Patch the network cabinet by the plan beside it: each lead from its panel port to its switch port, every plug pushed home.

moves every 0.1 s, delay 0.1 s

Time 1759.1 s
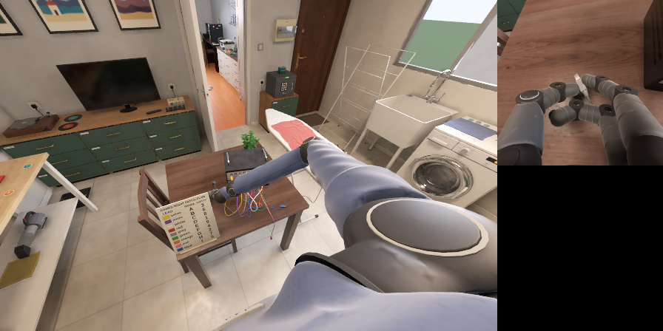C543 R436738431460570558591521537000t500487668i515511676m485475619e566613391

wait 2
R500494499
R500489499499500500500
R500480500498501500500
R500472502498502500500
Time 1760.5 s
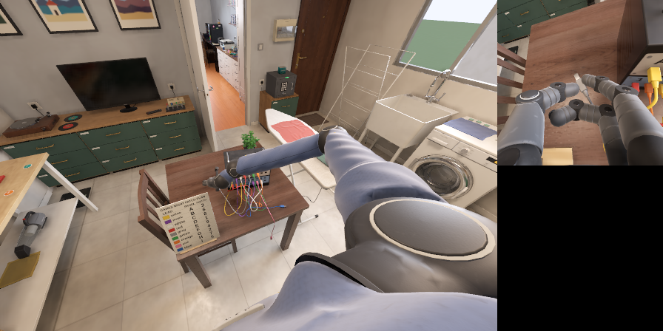C543 R445705427464574557593529522000t500487668i515512677m485475619e584600392

R527475485498507503500
R530477487498507503500
R532481489497508503500
R535484492496509504500
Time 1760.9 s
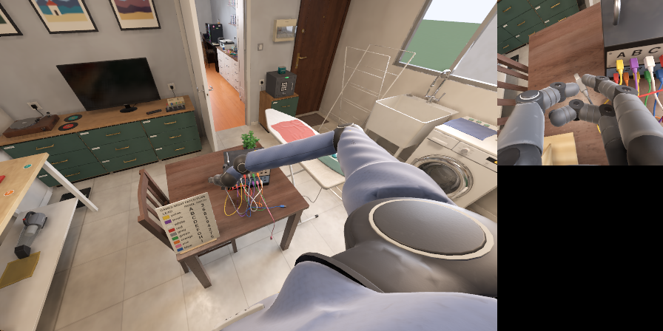C543 R457696422466574558593534511000t500487668i515512677m485475619e596596390

R537489495496509505500
R538492497497509505500
R538493498497509505500e535487486
R538494500497509506500e535485485
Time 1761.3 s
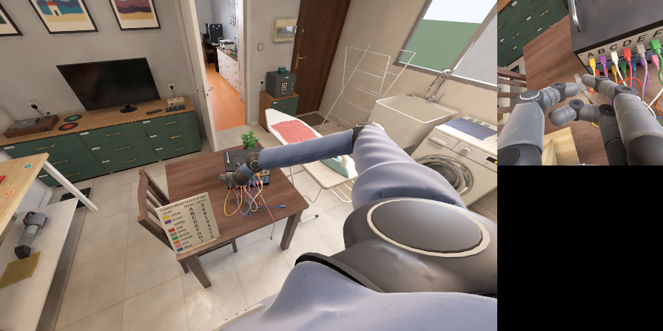C543 R473692421468575559591541497000t500487668i515512677m485475619e610591384

R538496500497509506500
R539497500497508506500
R539497501497507507500
R540499502497505509500
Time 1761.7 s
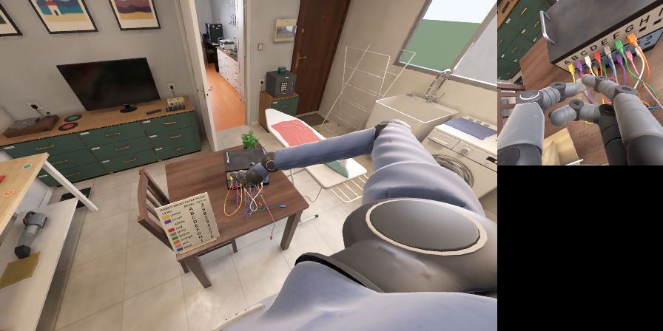C543 R490691422468574559586549484000t500487668i515512677m485475619e625585376

R539501502497504509500
R539501502498505510500
R539503503498505510500
R539504504497505510500
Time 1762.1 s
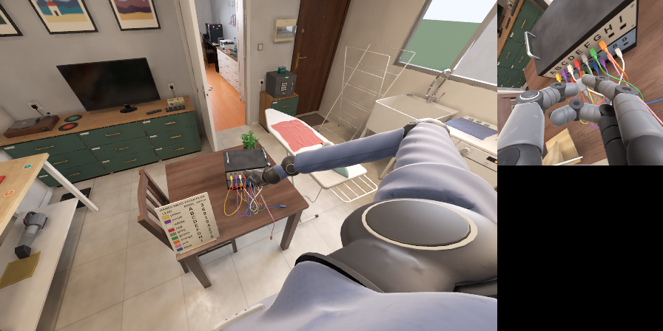C543 R506692424463572558576560475000t500487668i515512677m485475619e640578366

R538507504497504511500
R538511505498504512500
R536515506498503512500
R534518507498503512500
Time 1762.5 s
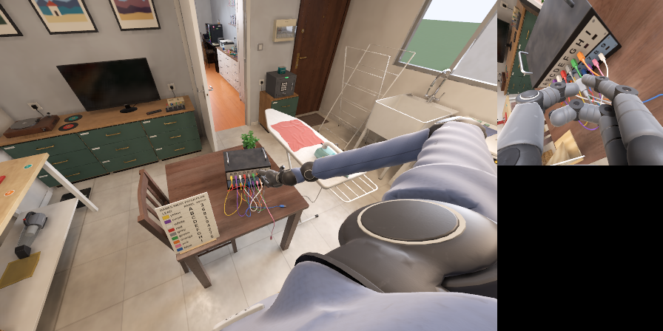C543 R521697427455568558564570468000t500487668i515512677m485475619e649572357

R532521508498503512500
R528524508498503513500
R524528509498502514500
R518531510498502514500e491516507
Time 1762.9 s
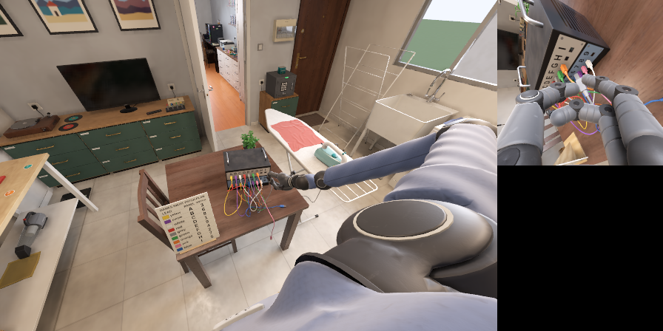C543 R533707431445561557549579463000t500487668i515512677m485475619e651574355

R510534512498501513500e485525511
R501534513498500514500
R497534512497500517500
R495529513497500521500
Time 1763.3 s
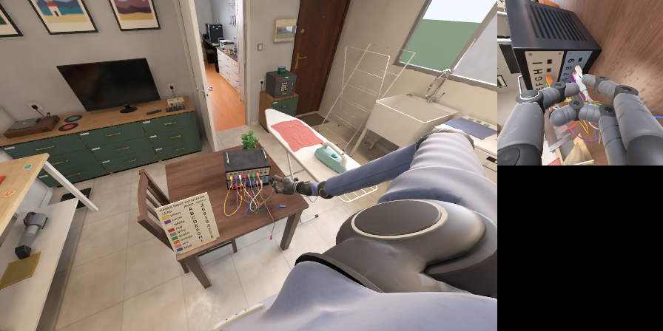C543 R535722437433550555530586459000t500488668i515512677m485475619e644586359

R494523513496501526500
R493516513495501528500
R491511513496500525500
R490509513498501520500
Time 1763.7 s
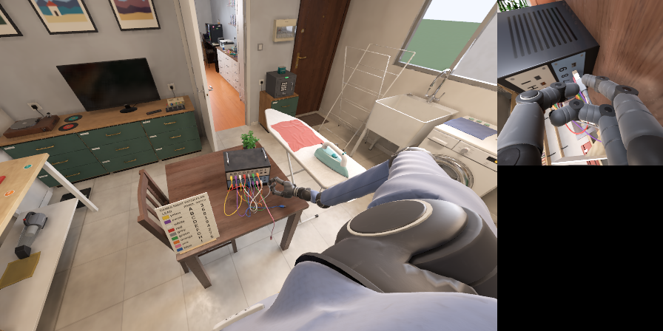C543 R532729443419526552498588452000t500488668i515512677m485475619e633607360

R491505510499501513500
R494502505499501508500
R497499502
R498499501500501502500
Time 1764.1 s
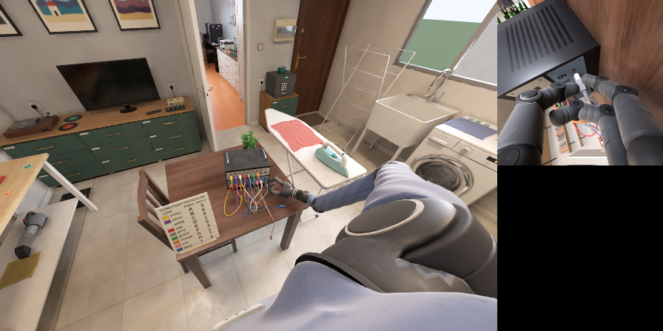C543 R529731446416516552486586451000t500488668i515512677m485475619e628617359

hold
hold
hold
R499498500501500500500
R499498502
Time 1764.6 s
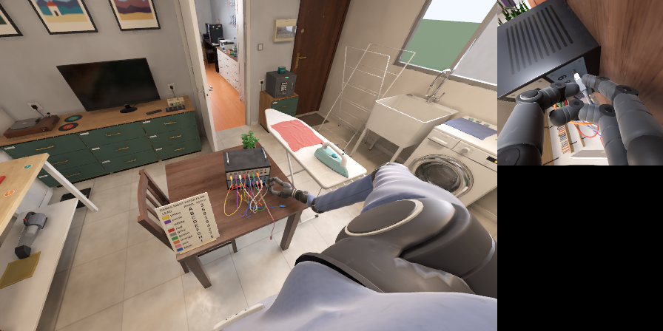C543 R529731447416515552485586451000t500488668i515512677m485475619e627618359

R499498503
R499497503501499500500
R498497502
R499497502
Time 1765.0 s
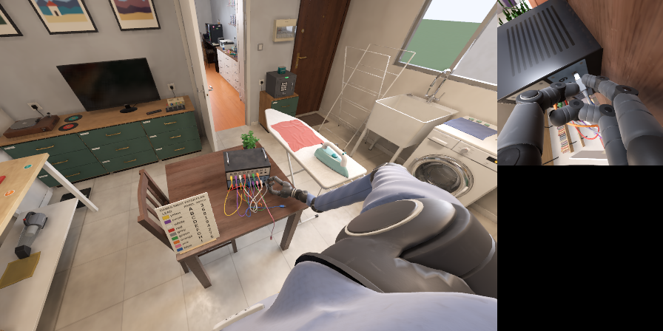C543 R529731448416515552486586452000t500488668i515512677m485475619e626619359

R500497502
hold
hold
hold
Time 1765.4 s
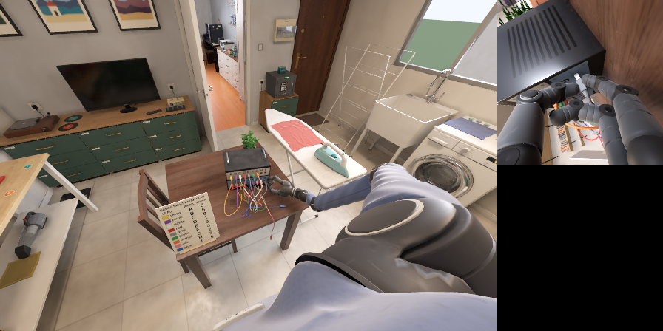C543 R529731449416515552486586452000t500488668i515512677m485475619e626619359

hold
hold
R499497498
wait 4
R499498500
hold
R500498500
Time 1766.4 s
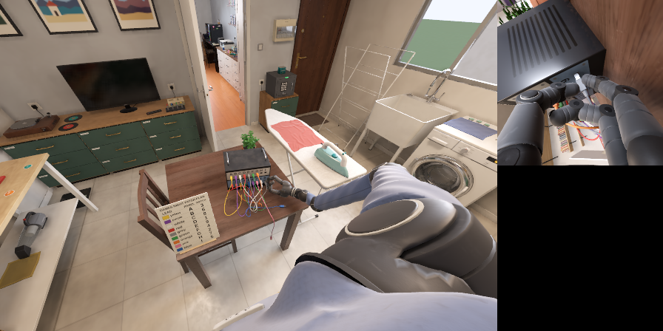C543 R528730449416515552486586452000t500488668i515512677m485475619e626619359

R500498500
hold
R499498500
hold
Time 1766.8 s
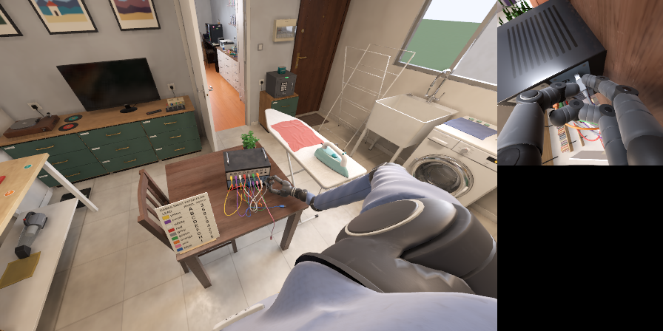C543 R528730450416515551486586452000t500488668i515512677m485475619e626619359

hold
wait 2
R500498500
hold
R499498500
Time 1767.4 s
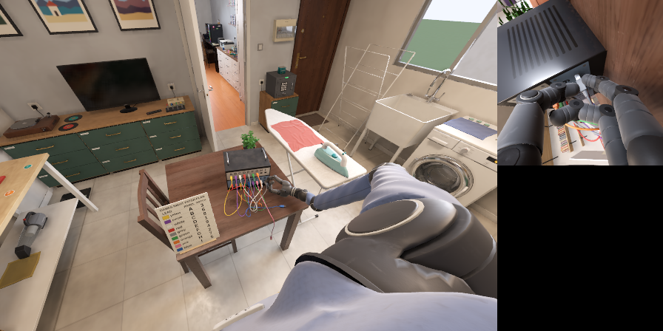C543 R528730450416515551486586452000t500488667i515512677m485475619e626619359

R498497500501502498500e497499504
R498497500501503496500
R500497501499499497500
R501497502498494499500
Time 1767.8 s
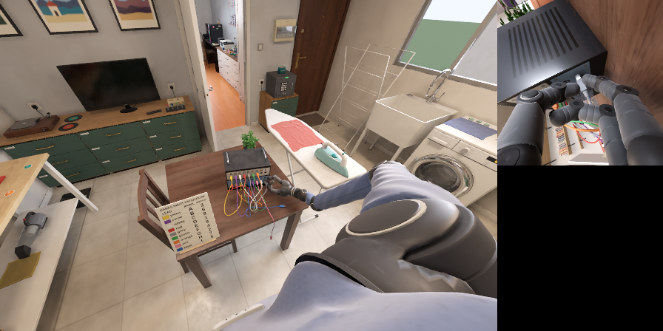C543 R528730450417517553487587453000t500489667i515513677m485475619e626616361

R501498502500494504500
R500500501502498507500
R498501499501504505500
R497499498499507502500
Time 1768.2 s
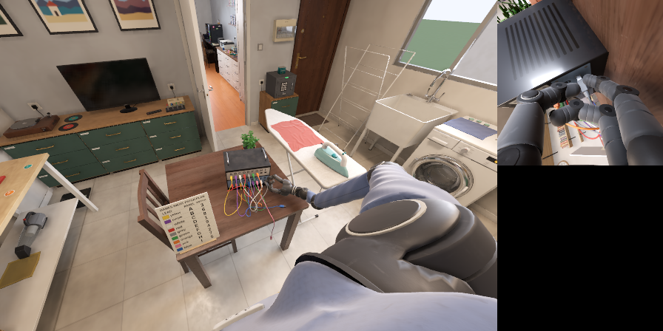C543 R529730451414512549485586452000t500489667i515514677m485475619e624621360

R497497499498504497500
R498497500498499494500
R500498501500496496500
R500499501501496501500
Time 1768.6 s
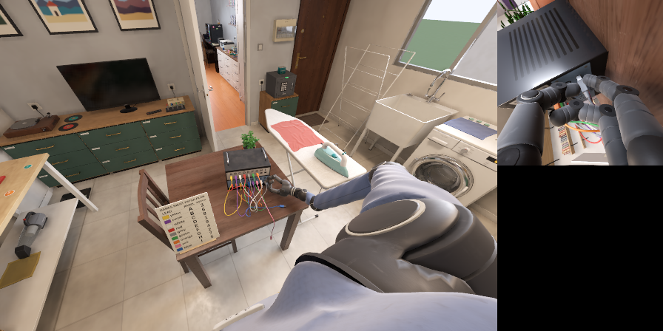C543 R528730451416517552487586451000t500489667i515514677m485475619e626617361

R499499500501499502500
R498499500500501501500
hold
R498499500500501500500
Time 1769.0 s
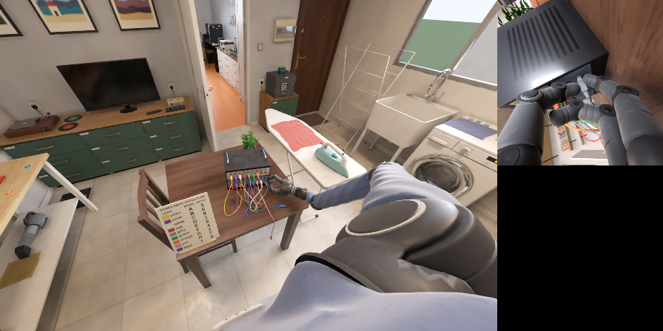C543 R528730451415515551486586451000t500489667i515514677m485475619e625619360

hold
hold
R498498499500501499500
R498498499501503500500
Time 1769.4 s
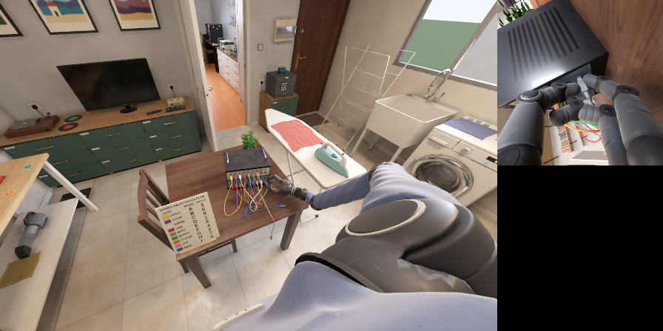C543 R528730451415515551486586451000t500489667i515514677m485475619e625619360

R498499499501504500500
R498499498501505500500
R497499499502504499500
R497499499502503498500
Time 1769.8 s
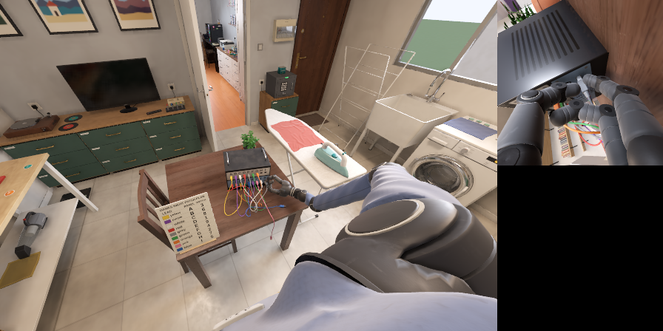C543 R528730451419514557483587454000t500489667i515514677m485475619e626619360

R499498500499500500500
R500498501497497503500
R500499502499497502500
R499499501503498500500
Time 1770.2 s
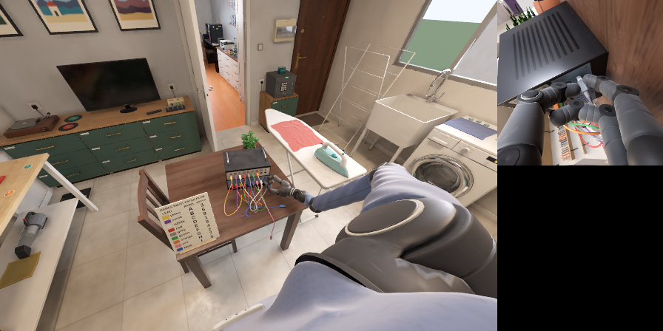C543 R528730451418514556482586452000t500489667i515514677m485475619e625620360

R498498501501500498500
R498497500498502497500
R498498500499502499500
R499499499501499501500
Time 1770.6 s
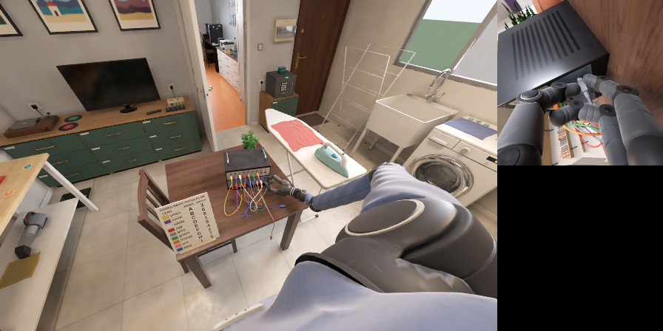C543 R528730451419516556484587453000t500489667i515514677m485475619e626618360

hold
hold
hold
hold
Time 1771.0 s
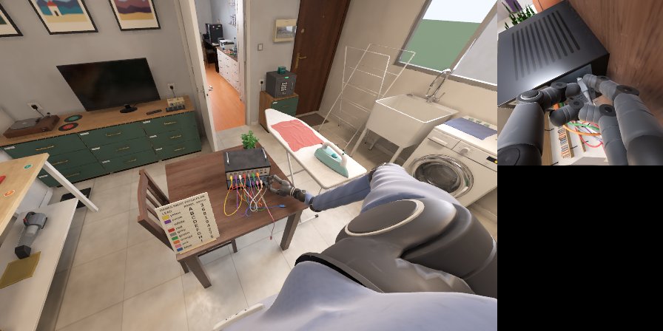C543 R528730451418514556483587453000t500489667i515514677m485475619e625619360

R499498499
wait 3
Rt500485503i500507500
Rt500487501i500511501
Rt500490499i500511501
Rt500495500i500506501
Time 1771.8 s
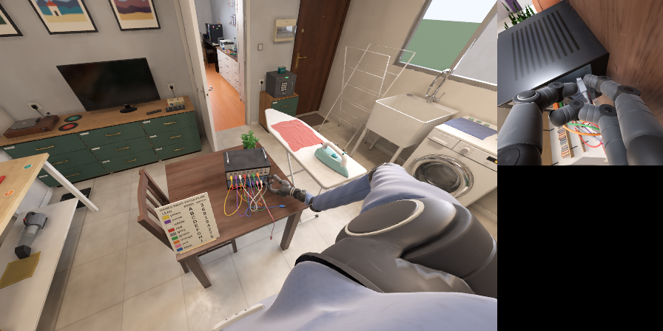C543 R528730451418514556484587453000t500479668i515520678m485475619e625619360

Rt500501499i500498500
Rt500502501i500496500
Rt500505500i500496500
Rt500502501
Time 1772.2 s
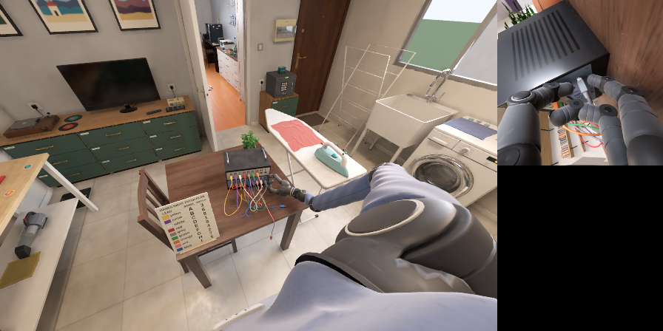C543 R528730451418514556484587453000t500479667i515520678m485475619e625619360

hold
Rt500499501i500499500
Rt500499501
hold
R502498498
R511497495498501501500
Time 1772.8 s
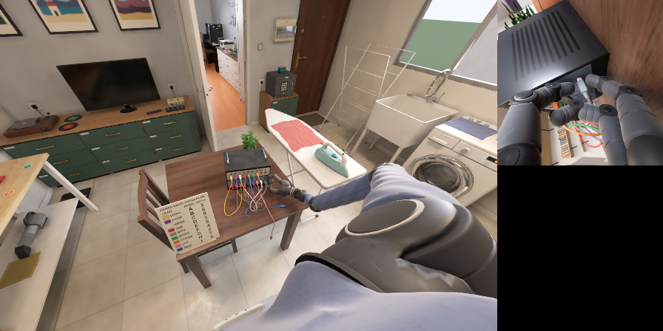C543 R528730451418514556484587453000t500479669i515519678m485475619e626619359

R521495492494502504500
R521494490480505512500
R515495489466508521500e513492493
R511493490460510525500
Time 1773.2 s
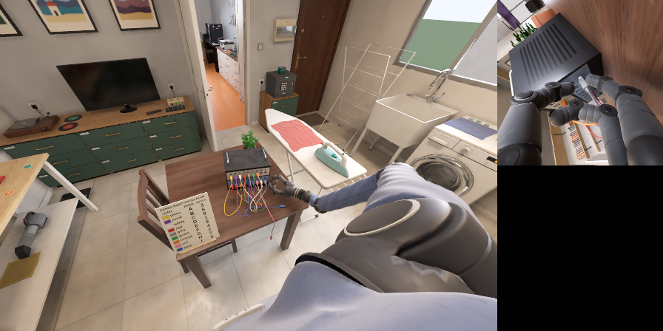C543 R536729448420517557466566433000t500479669i515519678m485475619e632615357

R508493489459511526500
R506493487459511526500
R504493485459512526500
R504492486460513526500
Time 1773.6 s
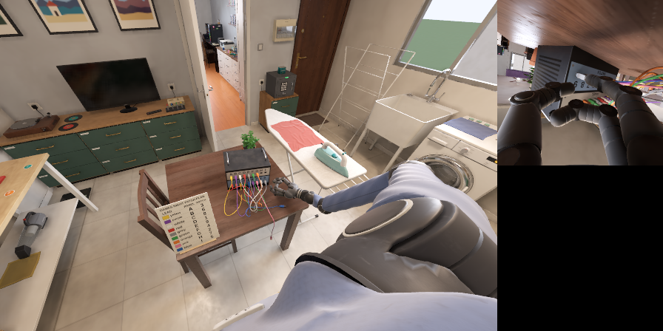C543 R539727443422522559440501420000t500479669i515519678m485475619e639610353

R502492485460514527500e511490494
R502493485461514527500e509489496
R501493486461515527500
R500495486461515527500
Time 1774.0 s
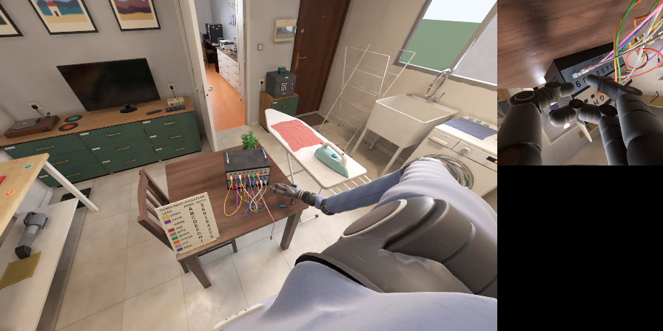C543 R540725438426528561438437453000t500479669i515519678m485475619e644604350

R498498485461516528500
R495502488462517528500
R493506493463518528500
R491509496463518528500e497509498
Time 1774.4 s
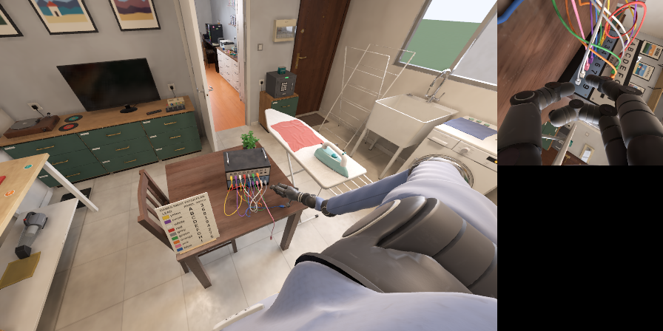C543 R538726434429533562467406512000t500479669i515519678m485475619e647604348

R491510499463519528500e496509499
R491510500463520528500e497510498
R491510500464521528500e497512497
R492509500465521528500
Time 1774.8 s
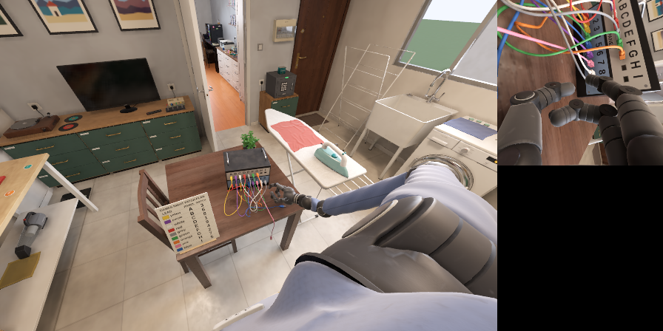C543 R535731434432538563516424563000t500479669i515519678m485475619e645607347

R492508500468520526500
R495505499480513517500
R497500499492505506500
hold
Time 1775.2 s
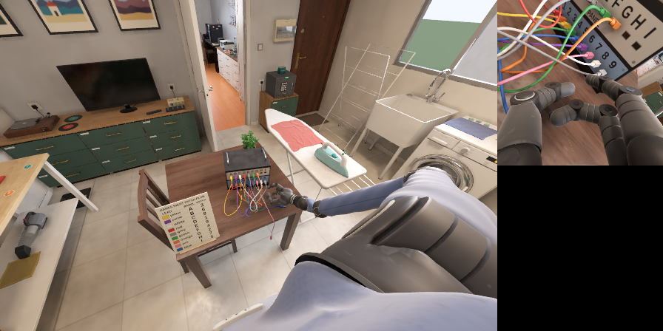C543 R533734434434541563545454576000t500479669i515519678m485475619e645610345

hold
hold
R500498499
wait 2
Rt500491501i500511500m500505511
Ri500512501m500507513
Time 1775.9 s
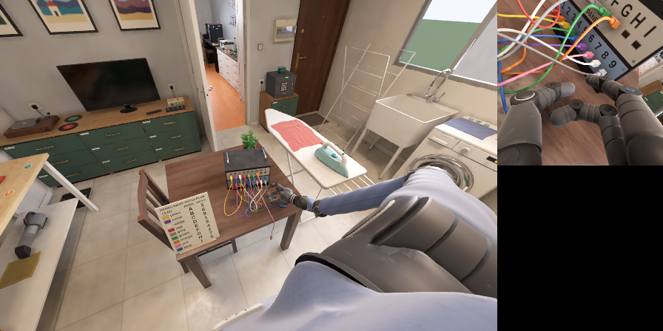C543 R533734434434541563545454577000t500478669i515520678m485475621e645610345

Ri500512501m500507513
Ri500513500m500508512
Ri500513500m500509512
Ri500513500m500510512
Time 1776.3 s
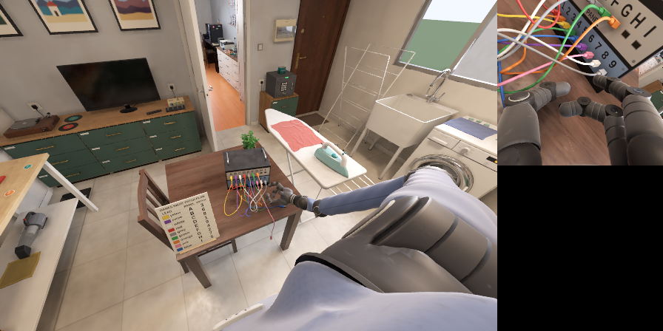C543 R533734434434541563545454577017t500471670i515537679m485485638e645610345

Ri500510499m500511511
Rm500512511
Rt500501499m500512510
Rm500513510
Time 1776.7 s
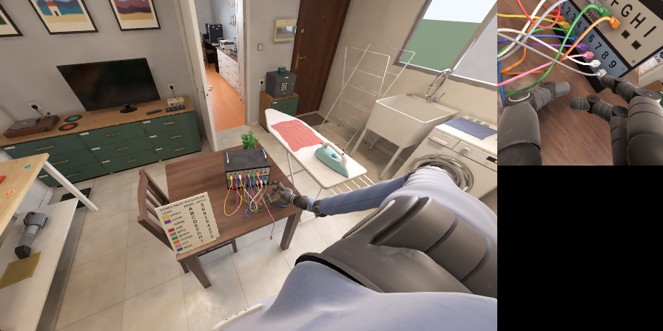C543 R533734434434541563545454577029t500471669i515546678m485498652e645610345

Rm500514509
Rt500501498m500514508
Rt500490500m500493501
Rt500501498m500507505
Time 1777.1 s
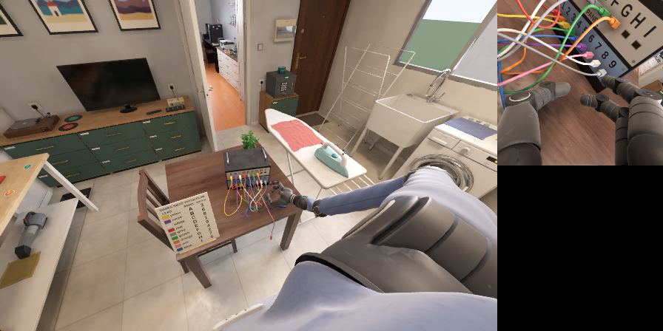C543 R533734434434541563545454577036t500470668i515546678m485511661e645610345

Rt500502499m500516506
Rt500502502m500516507
Rt500493507m500517506
Rt500492507m500513504
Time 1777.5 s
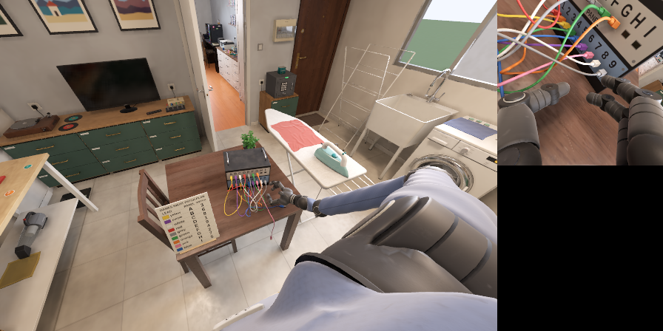C543 R533734434434541563545454577045t500468671i515546678m485524668e645610345

Rt500492506m500512504
Rm500508504
Rm500506503
Rm500505503
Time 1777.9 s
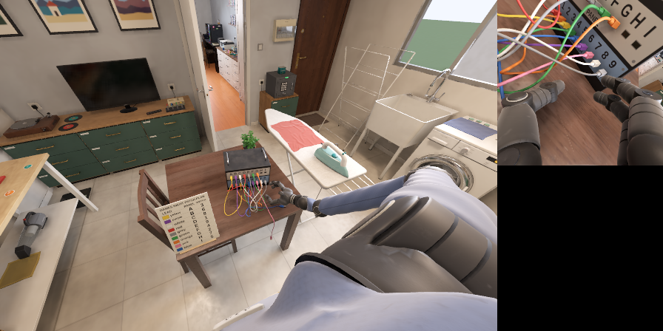C543 R533734434434541563545454577060t500460677i515546678m485539674e645610345

Rm500505503
Rm500505503
Rm500505503
Rt500511500m500505502
Rt500515500m500503501
Rt500515500
Rt500514499
